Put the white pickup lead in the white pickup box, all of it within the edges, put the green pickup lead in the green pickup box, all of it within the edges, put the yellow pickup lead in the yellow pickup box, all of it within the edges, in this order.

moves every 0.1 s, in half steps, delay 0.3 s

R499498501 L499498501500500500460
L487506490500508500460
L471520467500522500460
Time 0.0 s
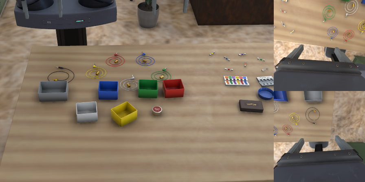C539 R418681572500600500401500487110e365596624 L536686594500600500401500487110e507597661

L455532449500534500500
L447538437500542500460
L444542434499546499460
L441544431499546499469
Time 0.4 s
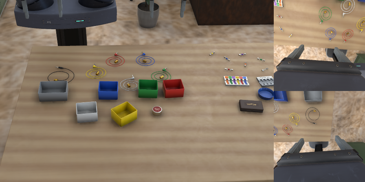C539 R418680572500600500401500487110e365596624 L532689589500600500400500498099e508598658

L440542430499546501500
L440542430499548501500
L443542433499546499500
L441544434499546499500
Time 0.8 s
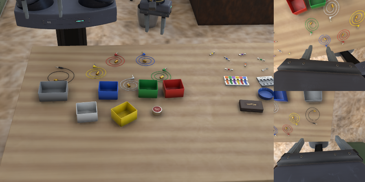C539 R418680572500600500401500487110e365596624 L518700572500600500407500536047e509605641

L441546434499546501500
L447548437499544501500
L453548443499536499500
L462540456499518499500
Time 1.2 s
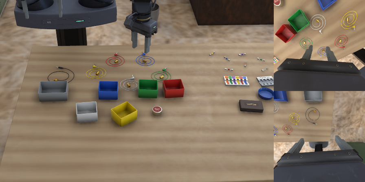C539 R418680572500600500401500487110e365596624 L507709559500600500422500563047e508611630

L475526474499508499500
L489508491
hold
L501498501499498501500
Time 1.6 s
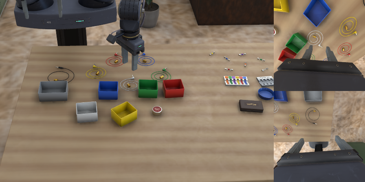C539 R418680572500600500401500487110e365596624 L497718548500600501438500578047e505621617

hold
R499500501 L500498503
hold
hold
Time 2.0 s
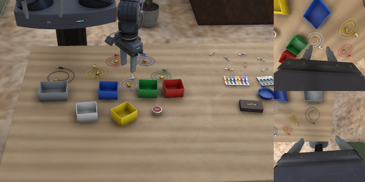C539 R418680572500600500401500487110e365596624 L497719547500600500438500578047e505622616

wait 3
L500496503
hold
hold
L499502501
L499524501
L500548500500498500500
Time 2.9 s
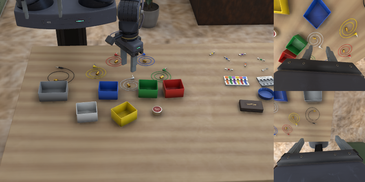C539 R418681572500600500401500487110e365596624 L497719547500600500437500578047e505622616

L500560500501496499500
L500562500
L499548501
L500534503
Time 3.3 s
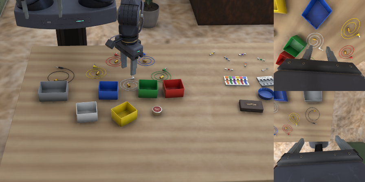C539 R418681572500600500401500487110e365596624 L497726547500600500437500577047e505626613

L499516501
L499504501
hold
L499502501500500500460
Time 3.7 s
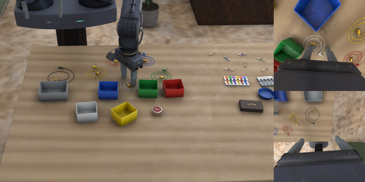C539 R418681572500600500401500487110e365596624 L497735547500600501436500577047e505630610

L499502501500500500460
L499502501500500500460
hold
L499502501500500500460
L499502501500500500472
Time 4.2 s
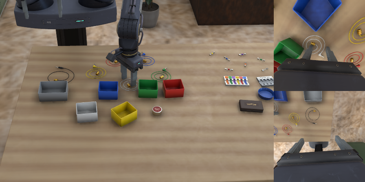C539 R418681572500600500401500487110e365596624 L497735547500600500436500577046e505630610

hold
hold
hold
hold
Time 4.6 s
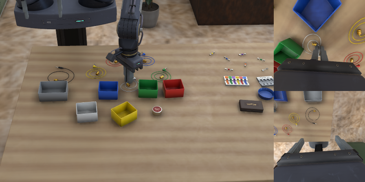C539 R418681572500600500401500487110e365596624 L497735547500600500436500577004e505631610

hold
hold
L500472503
L500438503499502501500
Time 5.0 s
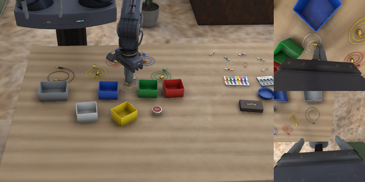C539 R418681572500600500401500487110e365596624 L497735547500600500436500577002e505631610

L499406501492510500500
L497392500489518500500
L489392486487522498500
L478408469487522498500
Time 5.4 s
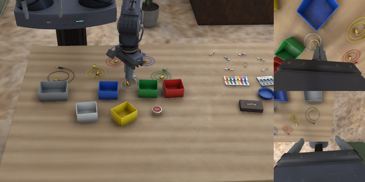C539 R418681572500600500401500487110e365596624 L497730547500600500437500577002e505627612

L460436442484522498500
L444470420484524498500
L439494412486524497500
L437500410486522497500
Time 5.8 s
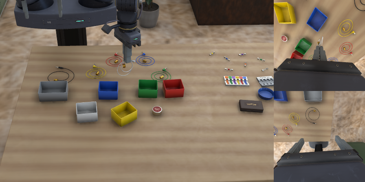C539 R418680572500600500401500487110e365596624 L495708544500600491449508586002e505617620

L437502410484520496500
L439502412483522494500
L439502412483522494500
L440502410484520496500
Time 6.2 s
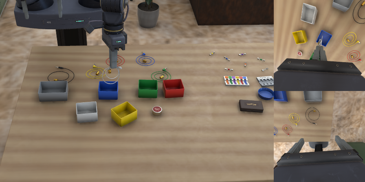C539 R418681572500600500401500487110e365596624 L482704525499598481465518592002e497624610

L448502422489514497500
L460502442492508497500
L476500467
hold
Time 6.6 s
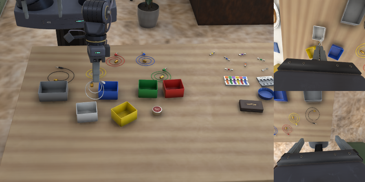C539 R418681572500600500401500487110e365596624 L468705503498595470482529594002e481642597

hold
L501500504500500500500
hold
hold
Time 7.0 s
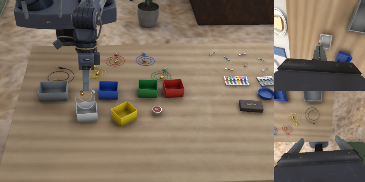C539 R418681572500600500401500487110e365596624 L463705497499594467484532593002e475649594

hold
hold
L500498503
hold
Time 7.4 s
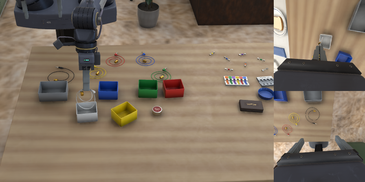C539 R418681572500600500401500487110e365596624 L464705497499594467484532593002e475649594

L499508501
L499526499
L500542500
L501548501497500500500
